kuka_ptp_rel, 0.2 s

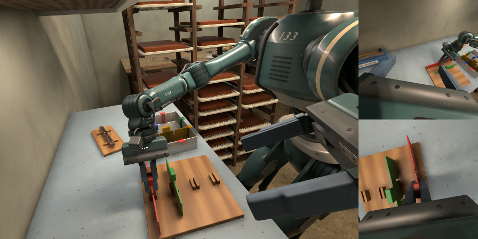R joints 71 -16 -71 43 -105 77 -46, 501 187 874, -6 36 -93, 98 17 0, 12. L joints -8 42 63 136 -97 90 -14, 349 417 1111, 87 -22 -44, -31 -94 -14, 110. Torso joints 380. Base. Camera 439 584 1261, -5 -89 -45, -99 8 -6

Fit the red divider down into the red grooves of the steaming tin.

R: PTP_REL {A1 1.69, A2 0.50, A3 0.71, A4 1.77, A5 0.71, A6 1.78, A7 1.45}
R: GRIP(0.0)
L: PTP_REL {A1 0.00, A2 -0.03, A3 0.08, A4 0.06, A5 0.05, A6 0.04, A7 0.01}
